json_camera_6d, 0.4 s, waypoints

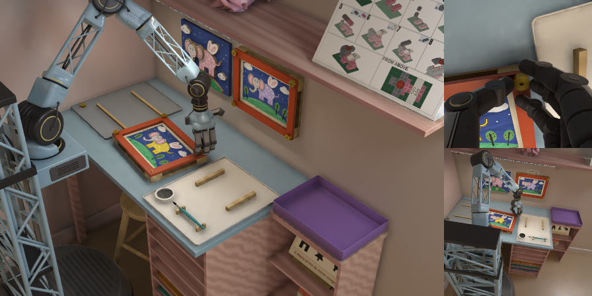R -81 -4 2446, 2 85 53, 39 48 -79, 21, tips 0 -17 175, 30 9 178, 0 27 179, -30 6 178. Base. Camera 1482, 0 -82 -58
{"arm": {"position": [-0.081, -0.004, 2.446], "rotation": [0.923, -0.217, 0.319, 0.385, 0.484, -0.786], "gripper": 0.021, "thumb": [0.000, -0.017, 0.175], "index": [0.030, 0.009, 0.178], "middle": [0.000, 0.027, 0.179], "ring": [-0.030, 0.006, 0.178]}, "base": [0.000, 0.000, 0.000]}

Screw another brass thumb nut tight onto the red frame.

{"arm": {"position": [-0.080, -0.001, 2.449], "rotation": [0.970, -0.140, 0.201, 0.244, 0.501, -0.830], "gripper": 0.003, "thumb": [0.000, 0.010, 0.162], "index": [0.030, -0.004, 0.171], "middle": [0.000, 0.007, 0.172], "ring": [-0.030, -0.008, 0.171]}, "base": [0.000, 0.000, 0.000]}
